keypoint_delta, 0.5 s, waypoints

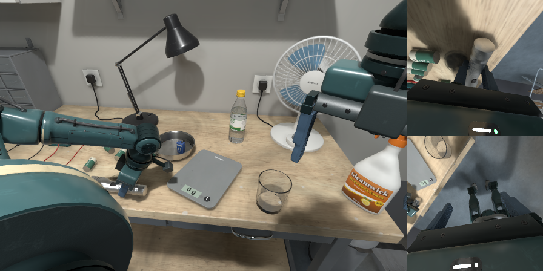R 176 175 183, 0 100 0, 76 0 -65, 110. L -233 470 424, -46 89 5, -12 0 -99, 30. Camera 494, 0 55 83, 100 0 0

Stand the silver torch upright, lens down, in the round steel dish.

R500500500 L473421523585525528576523468
